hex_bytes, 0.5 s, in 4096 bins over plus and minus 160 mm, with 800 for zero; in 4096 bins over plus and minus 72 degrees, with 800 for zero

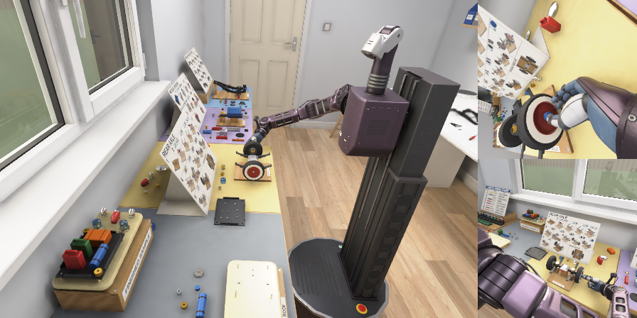R 83 672 1259, -3 1 -100, -71 71 3, 19, tips 13 24 104, 20 57 105, 6 54 105, -8 34 55, -18 33 49. Base. Camera 734, 2 50 86, 100 -3 0

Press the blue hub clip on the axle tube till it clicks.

80582B7FE800800800C0F8007EE8028027EA7FC80281B8008008008007FE7FC80C800800800
